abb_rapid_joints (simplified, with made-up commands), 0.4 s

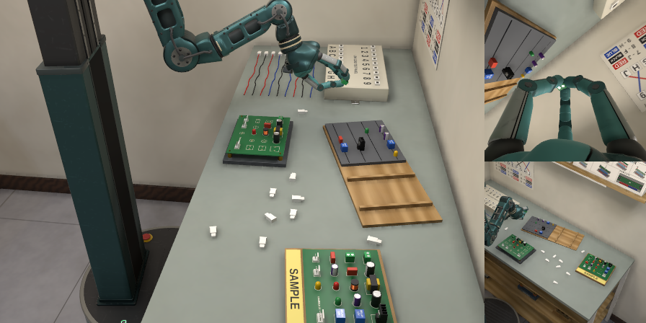R joints -8 7 109 -15 -96 -9, 569 22 150, 86 0 -51, 48 33 81, 5, tips 0 -13 152, 6 3 151, -11 7 152. Torso joints 742. Base. Camera 357 -1232 715, -4 84 -55, 100 2 -4
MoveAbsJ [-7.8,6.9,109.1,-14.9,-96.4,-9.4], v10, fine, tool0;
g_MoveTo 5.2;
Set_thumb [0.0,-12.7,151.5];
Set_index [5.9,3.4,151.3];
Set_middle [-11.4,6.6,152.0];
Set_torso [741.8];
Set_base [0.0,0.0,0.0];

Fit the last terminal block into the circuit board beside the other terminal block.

MoveAbsJ [-9.4,5.2,111.3,-19.7,-98.1,-26.0], v80, fine, tool0;
g_MoveTo 0.0;
Set_thumb [-1.0,-2.7,146.5];
Set_index [0.4,-1.6,147.9];
Set_middle [-1.6,-3.3,145.6];
